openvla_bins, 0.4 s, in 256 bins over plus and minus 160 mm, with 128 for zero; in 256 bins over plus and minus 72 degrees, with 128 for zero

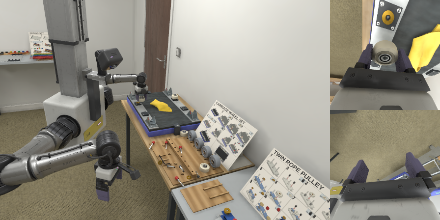R -190 264 803, -7 88 46, -23 44 -87, 94. L -191 -96 1859, -7 88 46, 88 -17 45, 57. Base. Camera 932, 7 -88 -46

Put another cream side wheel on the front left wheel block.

128 128 128 128 128 128 255 120 123 138 128 123 125 129 128 128 128
